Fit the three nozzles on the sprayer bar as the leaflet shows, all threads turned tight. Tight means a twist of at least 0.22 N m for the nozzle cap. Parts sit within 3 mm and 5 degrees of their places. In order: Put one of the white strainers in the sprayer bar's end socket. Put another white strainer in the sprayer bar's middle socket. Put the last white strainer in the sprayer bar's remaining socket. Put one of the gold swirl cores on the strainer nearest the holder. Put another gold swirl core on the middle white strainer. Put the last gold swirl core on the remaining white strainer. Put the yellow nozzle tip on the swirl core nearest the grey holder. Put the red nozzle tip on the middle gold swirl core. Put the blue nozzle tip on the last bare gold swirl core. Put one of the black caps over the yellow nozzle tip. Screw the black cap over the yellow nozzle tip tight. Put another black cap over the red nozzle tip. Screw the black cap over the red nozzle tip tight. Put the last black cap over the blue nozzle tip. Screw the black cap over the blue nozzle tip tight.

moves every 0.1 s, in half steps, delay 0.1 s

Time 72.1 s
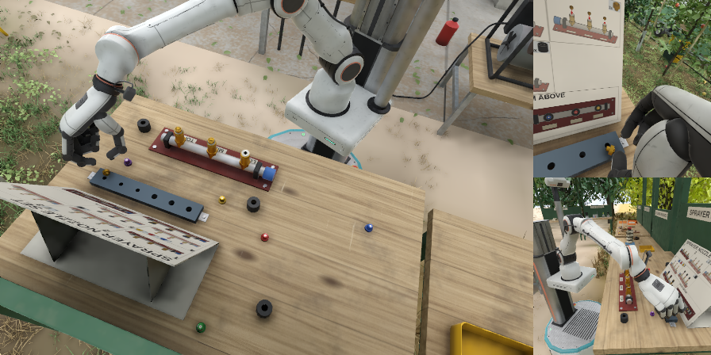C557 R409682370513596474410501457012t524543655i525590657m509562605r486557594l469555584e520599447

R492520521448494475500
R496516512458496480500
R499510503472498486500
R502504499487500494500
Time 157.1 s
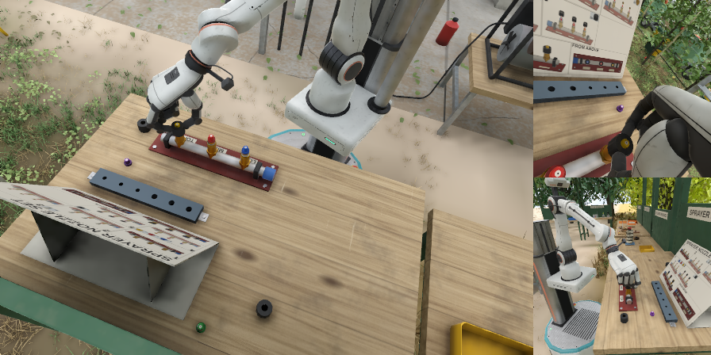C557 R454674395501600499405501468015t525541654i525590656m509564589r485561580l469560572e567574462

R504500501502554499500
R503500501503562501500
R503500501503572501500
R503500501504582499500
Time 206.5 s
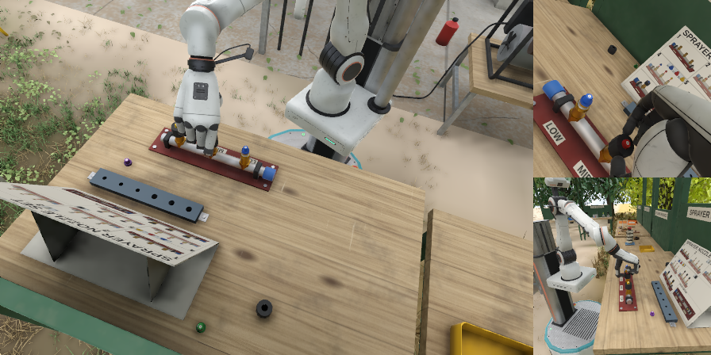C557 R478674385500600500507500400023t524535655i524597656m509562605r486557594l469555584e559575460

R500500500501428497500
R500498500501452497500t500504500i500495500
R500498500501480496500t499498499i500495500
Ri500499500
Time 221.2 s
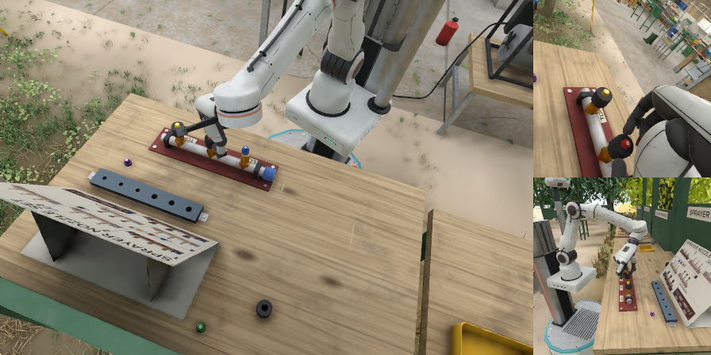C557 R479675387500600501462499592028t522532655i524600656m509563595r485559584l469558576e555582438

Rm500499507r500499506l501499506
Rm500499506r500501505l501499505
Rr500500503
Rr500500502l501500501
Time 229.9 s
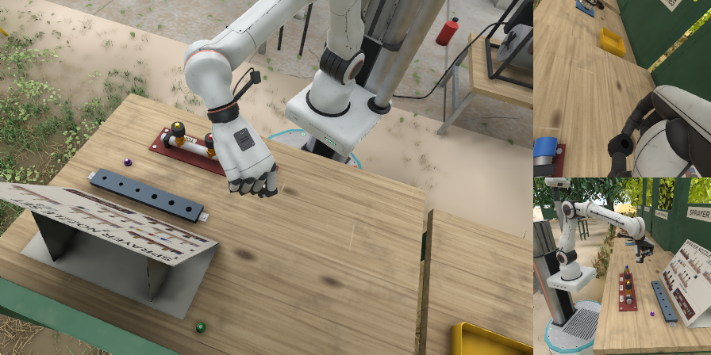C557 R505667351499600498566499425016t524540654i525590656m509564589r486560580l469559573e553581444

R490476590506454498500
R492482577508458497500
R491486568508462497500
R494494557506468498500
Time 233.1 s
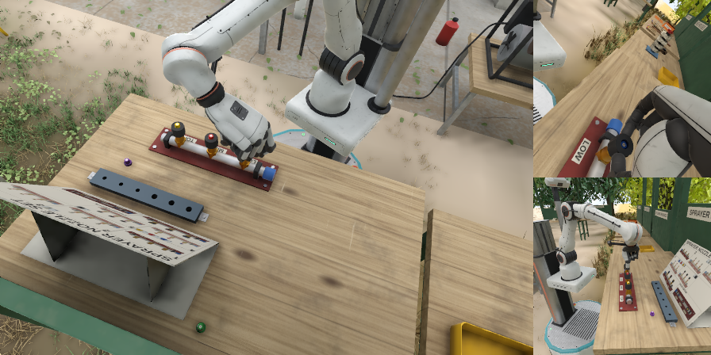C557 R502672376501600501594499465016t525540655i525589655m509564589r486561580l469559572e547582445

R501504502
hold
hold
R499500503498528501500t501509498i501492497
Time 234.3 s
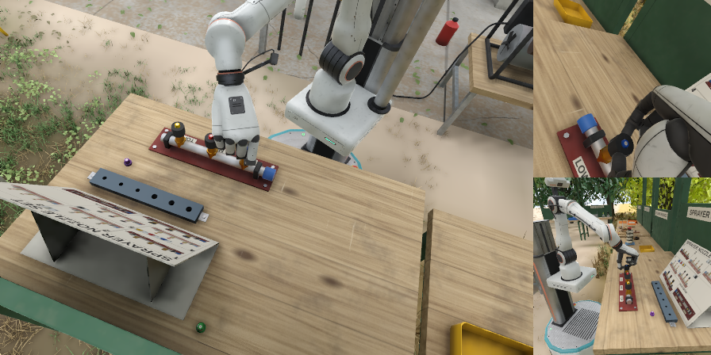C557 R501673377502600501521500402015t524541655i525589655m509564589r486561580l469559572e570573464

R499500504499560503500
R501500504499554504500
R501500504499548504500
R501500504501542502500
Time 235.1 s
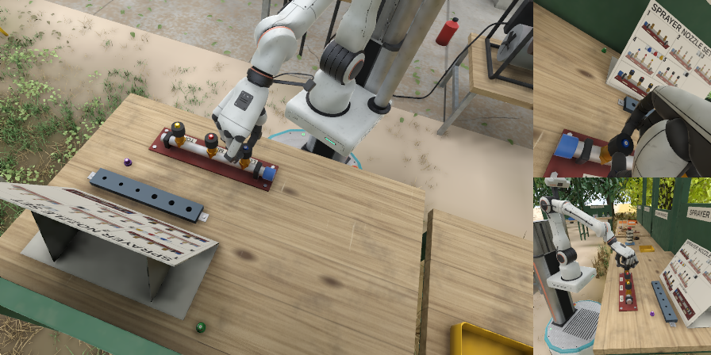C557 R501673378502600500439501421015t524541655i525590656m509564589r486561580l469559572e585573476

R501500502500538500500
R501500504500540500500
R501500504501542502500
R501500504501548502500
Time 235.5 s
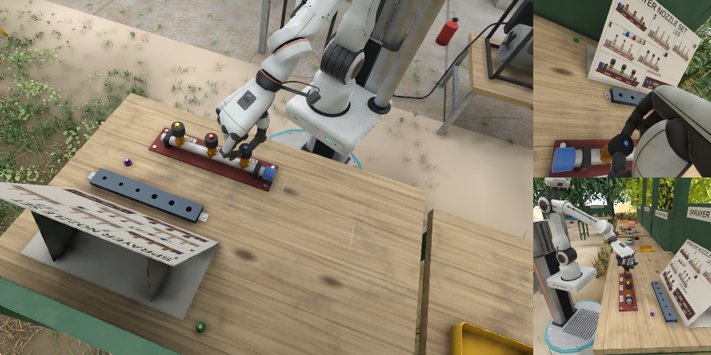C557 R501673378502600500419501442015t524541655i525590656m509564589r486561580l469559572e585573477

R501500504500554500500
R501500504500560500500
R501500502502576499500
R501500504502590499500
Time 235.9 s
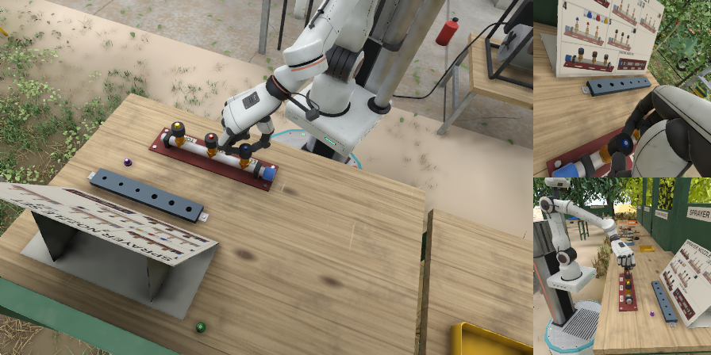C557 R501673378501600499402501479015t525541655i525590656m509564589r486561580l469559572e582573475

R503500501502602499500
R503500501502604499500
R503500501502606499500t501514495
R503500501501608497500
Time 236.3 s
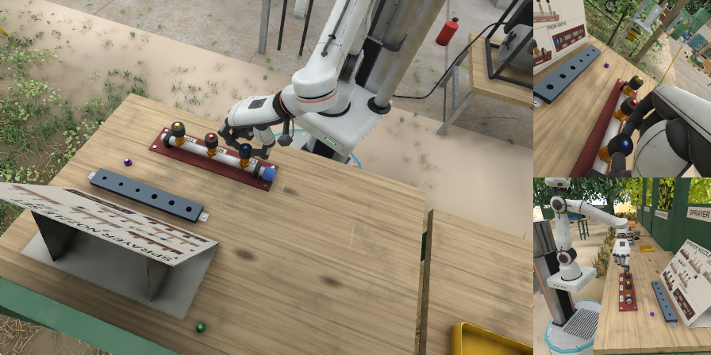C557 R502673378500600499409500541015t525541655i525589656m509564589r486561580l469559572e573574457

R503500501501608496500
R500500500501610496500t502513495i502488495
R500500500501598496500t501506498i501494498
R500500500501582496500t500501500i500500501
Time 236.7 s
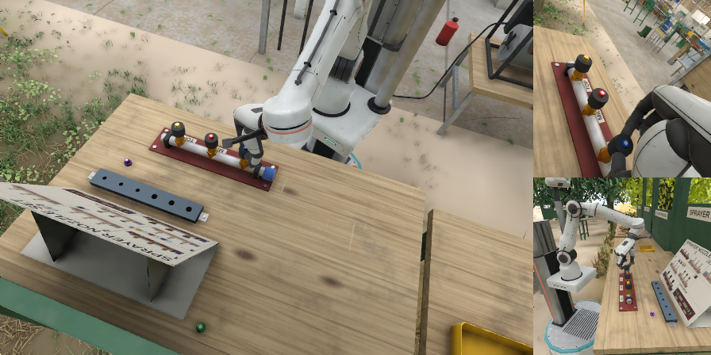C557 R503674378499600500477500597015t525541655i525589656m509564589r486561580l469559572e562581436

R501500502499534496500t500499500i500501500
R499500503499476496500t500499500i500502500
R497498505499430498500t500498499i500502499
R497498505500404500500t499497500i499503500
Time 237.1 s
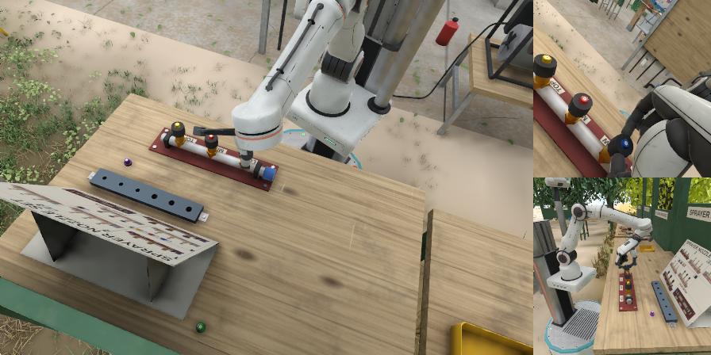C557 R503674378500600501503499600018t525538655i525591656m509564589r486561580l469559572e557584432

R499498504498394501500t499496501i499505500m500498507r500500504l501497503
R499496503498386501500t499497500m500499508r500499506l501497508
R497496503498386501500t500500499m500500508r500497510l500498505
R499496503498390501500t500501499i500501500m500500508l500499503
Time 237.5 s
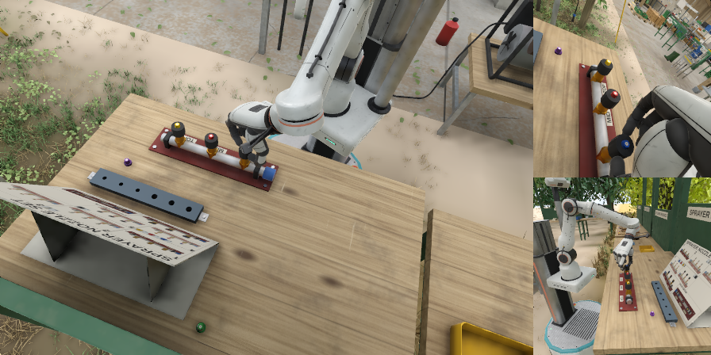C557 R502674378501600500433500574024t524534656i524596656m509563595r486560584l470556576e568576447

R499498503498394501500m500499507r500500503l501500502
R498498501498398501500m500499505r500500503
R500496500496406501500l501500502
R500494500496422501500m500500501l500500503
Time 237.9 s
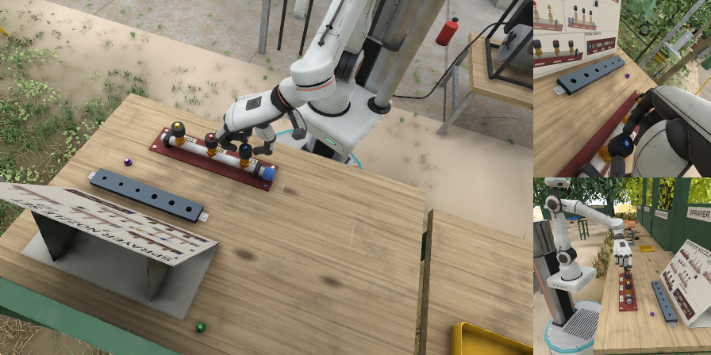C557 R501674378502600502400502503023t524535655i524597656m509562604r486559591l470556580e578573468

R498496501496434501500r500499502
R498496501496444501500l500500503
R498496501496452501500m500500501
R497496499496456501500
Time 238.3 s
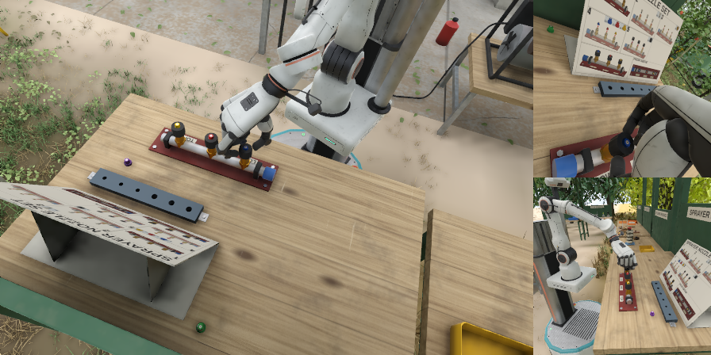C557 R501674378501600502412502453023t524535655i524597656m509562605r486557594l469556584e584573477

R496496501496460501500
R496496501496462499500
R496496501497464499500
R496496499498464501500
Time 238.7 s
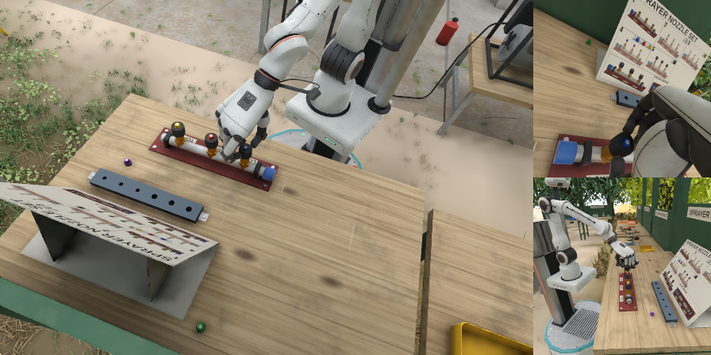C557 R502674378501600501431501427023t524535655i524597656m509562606r486557594l469555585e586573477

R497498499498462501500
R497498499497460499500
R497498499497456499500
R497496499497452499500
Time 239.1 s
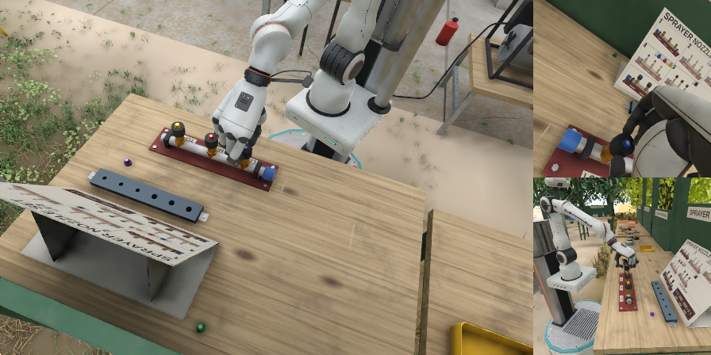C557 R501674377501600501452501412023t524535655i524597656m509562606r486557594l469555585e584573474

R497498499497448499500
R497498499499438498500
R498498501499432498500
R498498501499422498500
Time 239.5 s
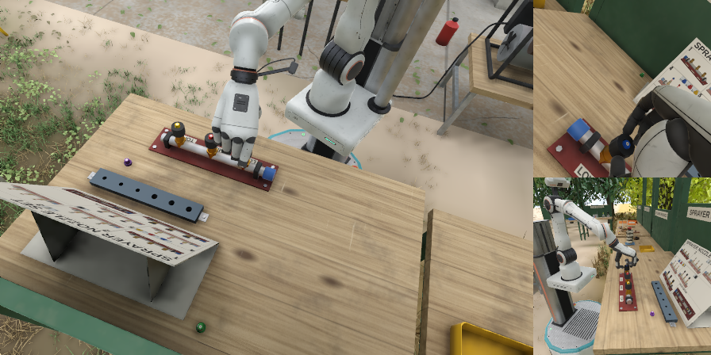C557 R501673377501600500494500400023t524535655i524597656m509562606r486557594l469555585e576573468

R497500499499414498500
R499500498499414498500t500506500i500495500
R500500500501422497500
R500500500501444497500i500495500
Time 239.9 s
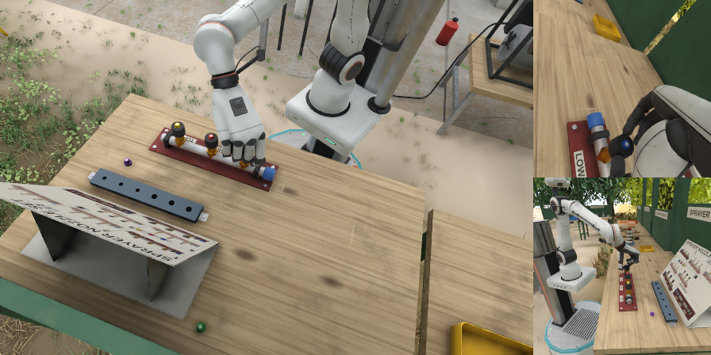C557 R502673376500600499553499415021t524537655i524596656m509562606r486557594l469555585e561575458

R498500501501474497500t499498500i500495500
Ri500495500
R500498500t499500499i500498499
Rt500507498i501494497m500500497r500500497l501500498
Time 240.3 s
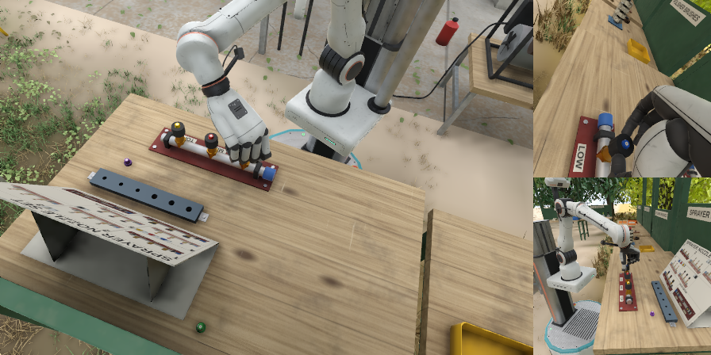C557 R502673376501600499573499432017t524538655i524591657m509562606r486557594l469555585e554578453

R499498503500504500500t501512496i502489495m500499495r500500496l501501496
R499498503500526500500t501513495i502488494r500500496
R499498503500552500500t502514495i503486494m500500495r500500496l501501496
R499496504500574500500m500500495r500500496l501501497
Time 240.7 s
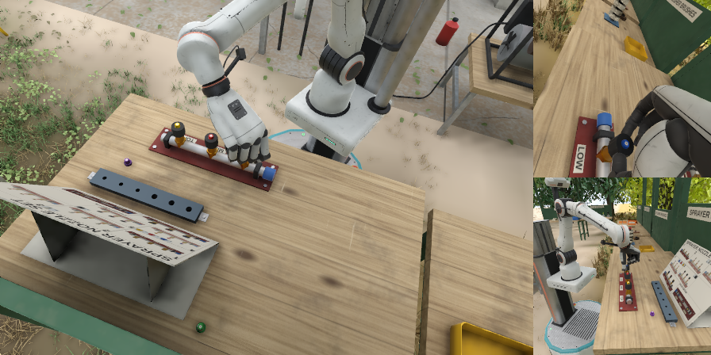C557 R501673376501600500571499430014t524540654i525589656m509561602r486557591l470556582e556577454

R499496504500586500500m500500496r500501496l501501497
R499498504499588503500m500500496r500501496l500501497
R499498504499578503500m500500496r500501496l500500497
R501498504499572503500m500500496r499501496l500501497
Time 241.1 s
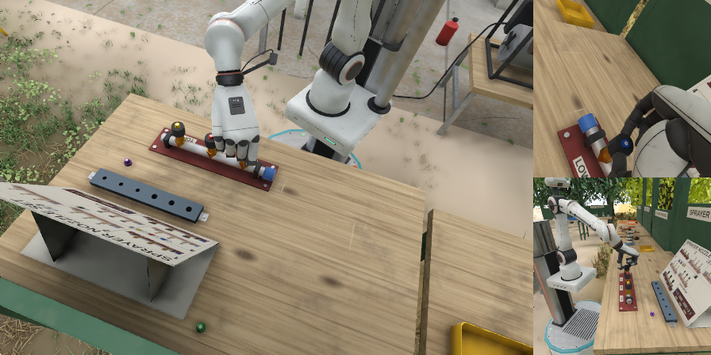C557 R501673377502600501515500401013t524541654i526589656m509561595r486558585l470558577e570573463

R501498504499564503500m500501496r499501497l500501497
R501498504499552504500
R501498504501548504500m500502498r500502498l500501498
R501498504501544502500
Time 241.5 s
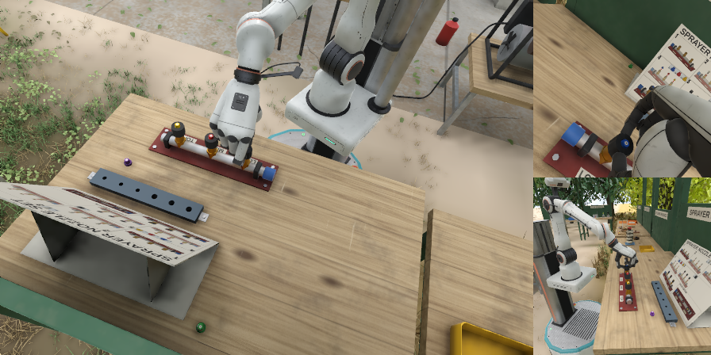C557 R501674377503600500472501404014t524541654i526590656m509562591r486559581l469559573e581573471

R501498504501542502500
R501498504501538502500
R501498502501536502500
R501498502500536500500
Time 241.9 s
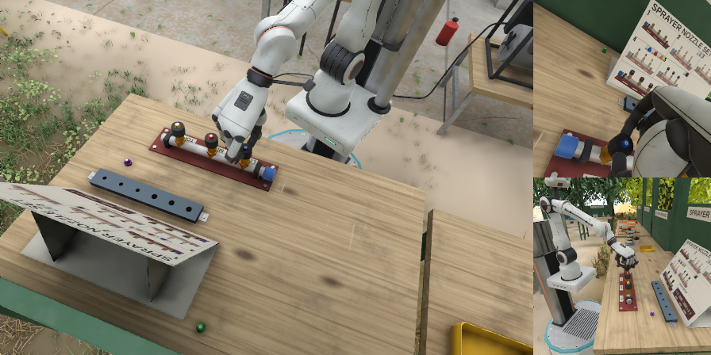C557 R501674377502600500439501421014t524541654i526590656m509564589r486560580l469560572e585573476

R501498502500538500500
R503498501503540501500
R503498501503542501500
R501500502500546500500
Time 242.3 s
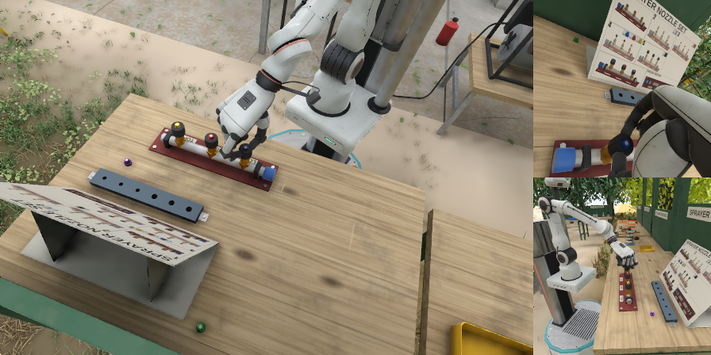C557 R501674378501600500419501442014t524541654i526590656m509564589r486560580l469560572e585573477

R501498504500552500500
R501498502502560499500
R501498502502576499500
R503498501502592499500
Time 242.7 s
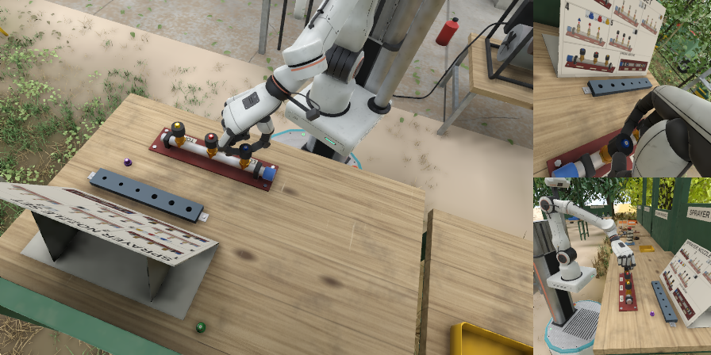C557 R501674378501600499403501478014t524541654i526589656m509564589r486560580l469560572e582573475

R503498501502602499500
R503498501502606499500
R503498501503604497500
R502500499503608495500
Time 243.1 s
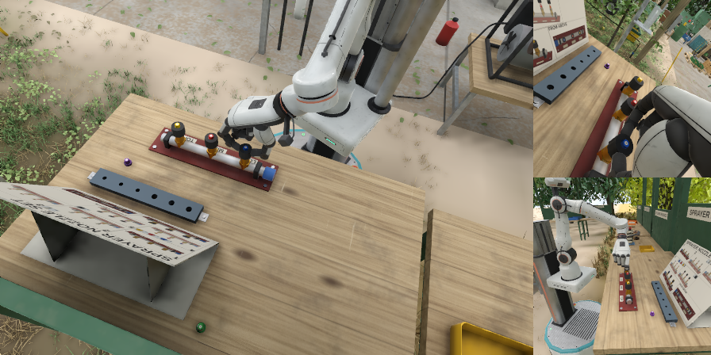C557 R502674378499600499413500549015t524541654i526589656m509564589r486560580l469560572e573574457

R502500499501610496500
R500498500501610497500t502513495i501487494r499501499
R500500500501600496500t501506498i500494498r500501500
R500500500499582496500t501500500i501500500r500499500
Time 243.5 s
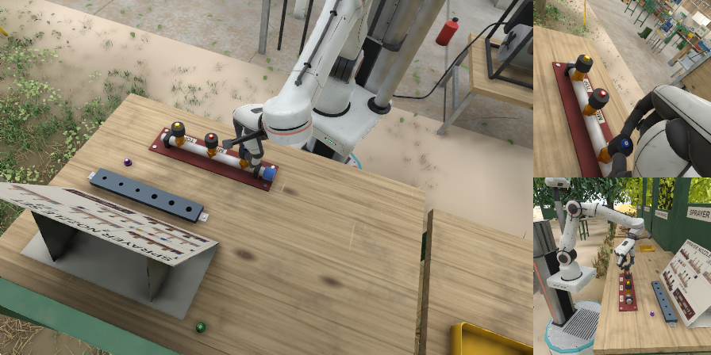C557 R502674378499600500466500594015t524541654i526589656m509564589r486560580l469560572e562581436

R501498502499536496500t500499500i501501500r500499500
R499498503499478496500t500499500i500501500
R499500504499432498500t500498500i500502500
R499498504499404498500t500497500i500503500
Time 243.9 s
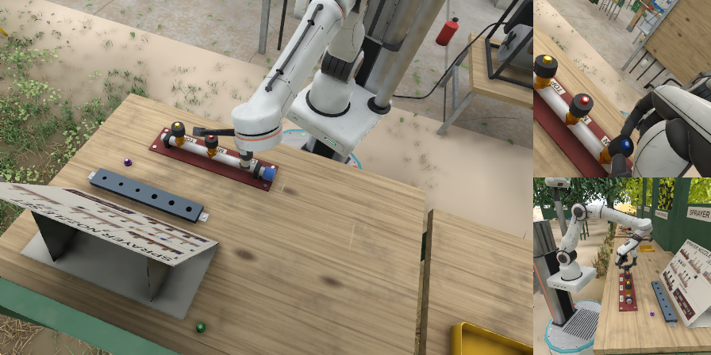C557 R502674378500600501508499600017t523539655i526591657m509564589r486560580l469560572e557584432

R501498504499392498500t499495501i499507499m500499507r500499502l500499502
R499498504498390501500t500496500i499505499m500497510r500498508l501497508
R499498503498390501500t500499500i499503500m500498511r500498507l501498505
R501496502498394501500t500502499m499500508l501498508
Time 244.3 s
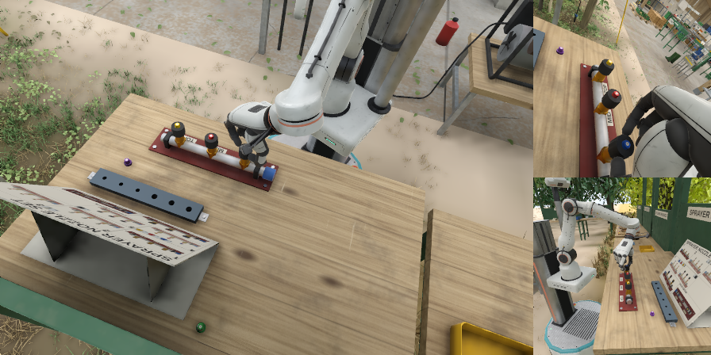C557 R502674378501600501432500574025t523534655i525597656m509562596r486558583l469558575e568576447

R501496502498396501500m499501505r500500503l501499506
R499498503496398501500m500501503r500500503
R499498503496404501500r500500503
R501496502496422501500m500500501r500500503l500500501
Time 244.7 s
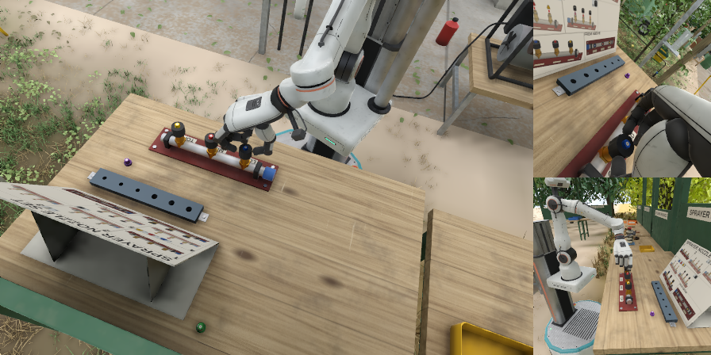C557 R501674378502600501400501503023t523535654i524598657m509562604r486557589l470556583e578573468

R501496502496434501500r500500503
R498498501496444501500r500500503
R498498501496452501500
R498496501498458501500
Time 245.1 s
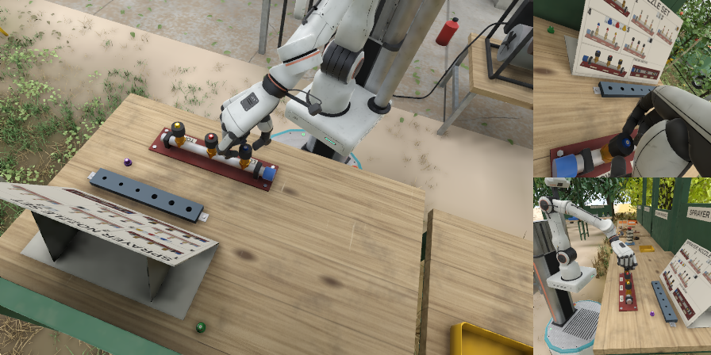C557 R501674378501600501412502452023t523536654i524598657m509562605r486557593l470556584e584573477

R496496501497462499500
R496498501497462499500
R498498501497464499500
R498498501497462499500
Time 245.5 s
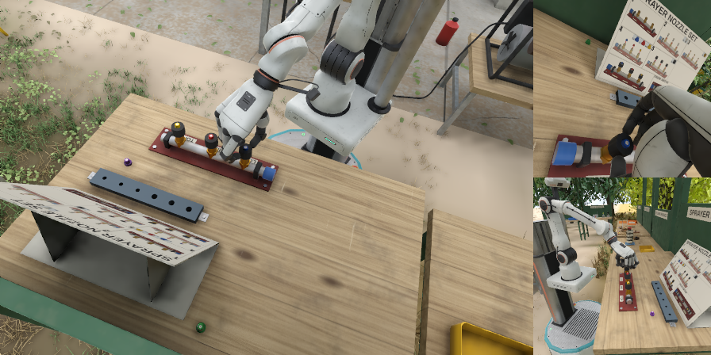C557 R501674378501600501431502428023t523536654i524598657m509562605r486557594l470556584e585573477

R498498501497462499500
R498498501498462501500
R499498498497458499500
R499498498497452499500
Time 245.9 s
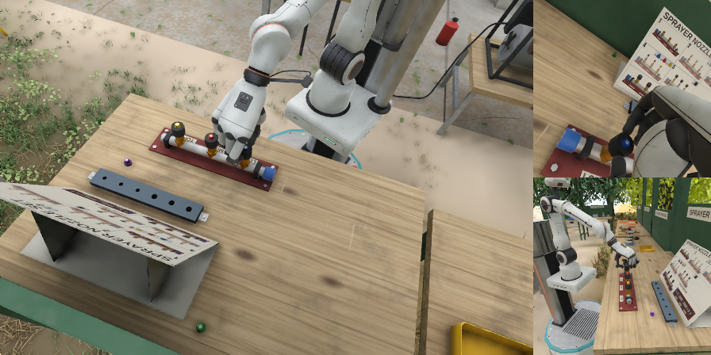C557 R501674378500600501455501411023t523536654i524598657m509562605r486557594l470556584e584573474

R497500499499448498500
R500500500499440498500
R500498500499432498500
R499498498499424498500
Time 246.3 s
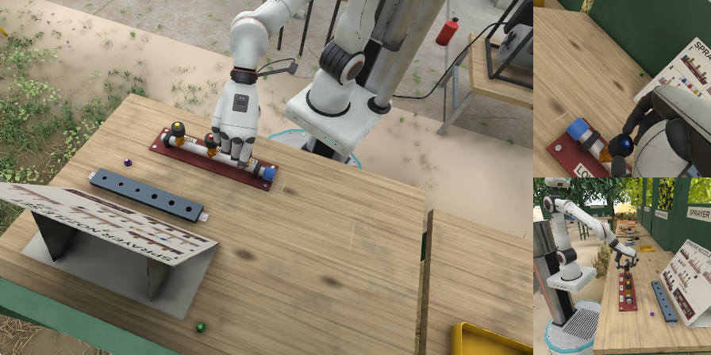C557 R501674377500600500494500400023t523536654i524598657m509562605r486557594l470556584e576573468

R499500498501414497500
R500502500501414496500t501505501i500495500
R500500500501424496500
R501500502501444497500t501504500i500495500
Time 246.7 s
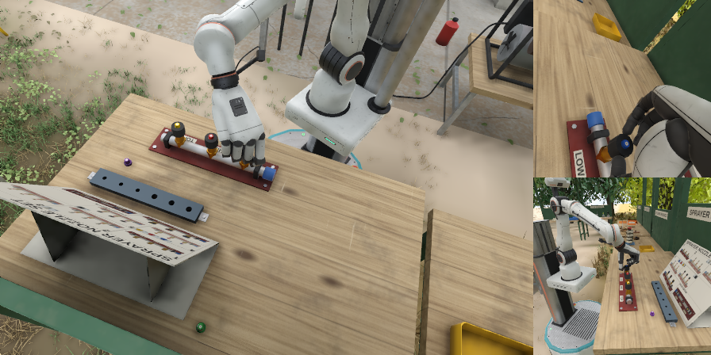C557 R501673376499600499553500415021t523537654i524597657m509562605r486557594l470556584e561575458

R503500501503474497500t500498500i501495500
Ri500499500
Rt500503499i501496498m500500499r500500498l501500499
Rt501510496i502491495m500500495r500500496l501500496
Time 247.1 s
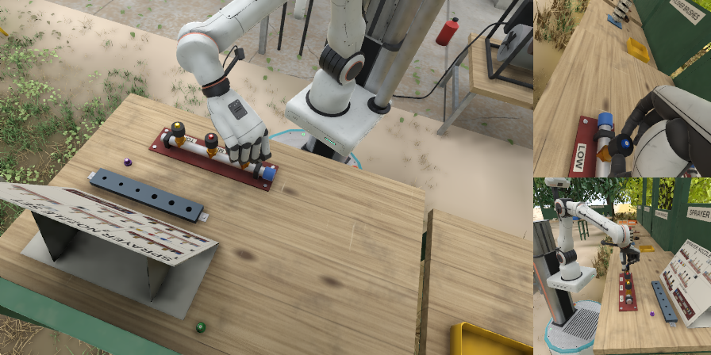C557 R501673376501600500573499431018t524538655i525592657m509562605r486557594l470556584e554578453

R499498503500512500500t501514495i502487494r500500496
R499498503500538500500t501512496m500500495r500500496l501501496
R499496503500564500500t501513496i502487495m500500496r500500496l501501496
R499496504498582501500m500500496r500500496
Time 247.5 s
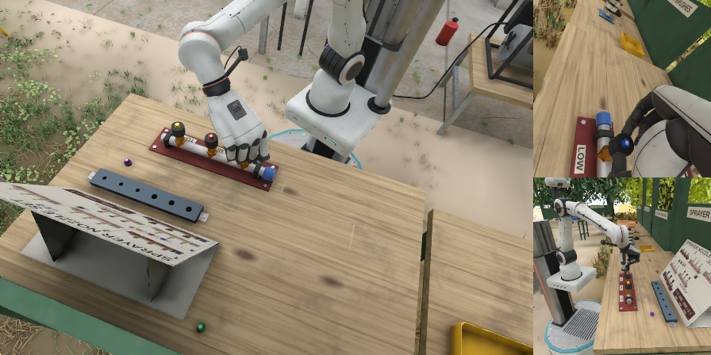C557 R501674376501600501564500423014t524541654i525590655m509562600r486557589l470556580e556577454

R499496504499588503500m500500496r499501496l500501497
R499498504499584503500m500500496r499501496l500501497
R499498504499574503500m500500496r500501496l500501497
R501496504499566503500m501501496r500501497l500501497
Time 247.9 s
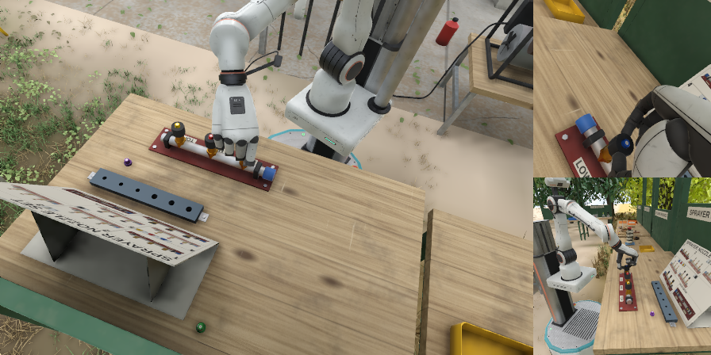C557 R501674377502600501507501400014t524541654i525590656m509562594r486558584l470558576e572573465

R501498502499556503500
R501498504499552504500m500502498r499502498
R501498504501546504500
R501498502501542502500
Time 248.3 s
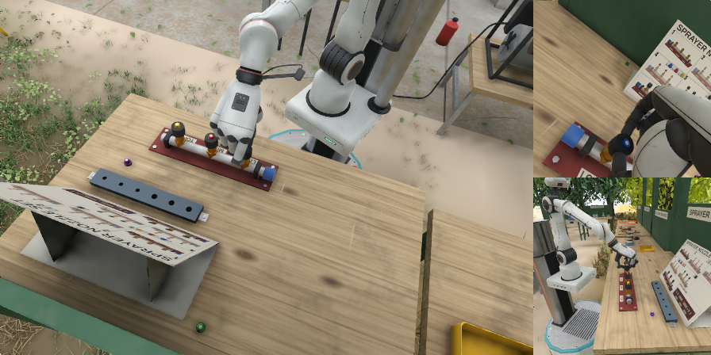C557 R501674377502600500463501407015t524541654i525590656m509563590r486559581l469559573e582573472

R501498502501538502500r500502499l500501499
R501498502501538502500
R501498502501536502500
R501498502500536500500
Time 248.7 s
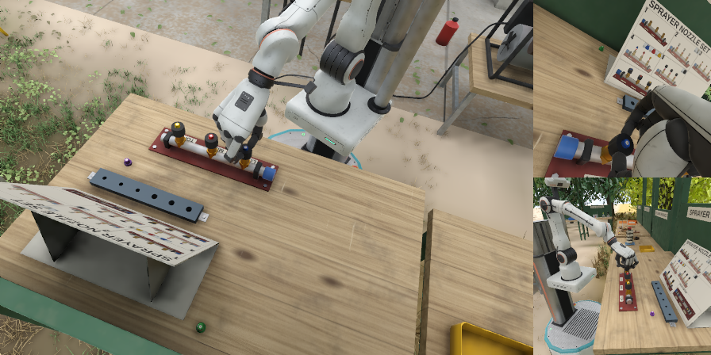C557 R501674378502600500436501423015t524541654i525590656m509564589r486561580l469560572e585573476

R501498502500538500500
R501498502500540500500
R501498502500544500500
R501498502502552499500
